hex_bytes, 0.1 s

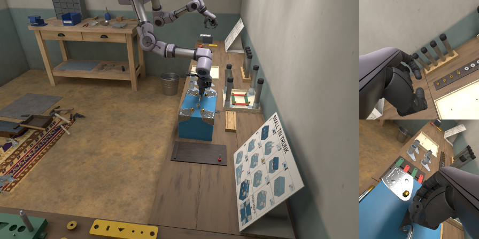R 125 649 1272, 0 100 -1, 19 1 98, 17, tips 14 27 124, 22 60 125, 5 59 125, -11 40 61, -27 38 55. L 244 460 1993, 5 100 -1, -100 5 5, 7, tips 15 -31 108, 22 -62 109, 5 -43 74, -11 -40 66, -27 -38 59. Base. Camera 1623, 0 55 84, 100 0 0

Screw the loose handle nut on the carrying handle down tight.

7FB803800803807A97FA38008008008008008008008008008008008008008077F2800800800800800800EC5800800800800800800800800800800800800800800800800800800
